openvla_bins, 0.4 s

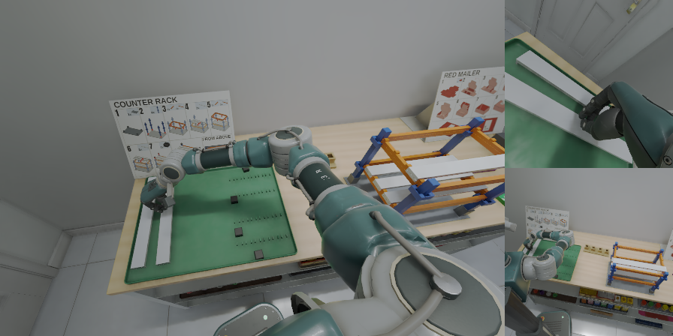R -314 138 686, 0 63 78, -99 12 -10, 0, tips 15 40 124, 24 51 126, 6 54 125, -10 40 66, -22 39 59. Base. Head -26 51. Camera 1531, 0 -63 -78

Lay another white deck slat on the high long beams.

129 130 130 128 124 123 114 128 108 128 128 149 127 128 148 128 128 128 128 128 128 128 128 128 128 128 128
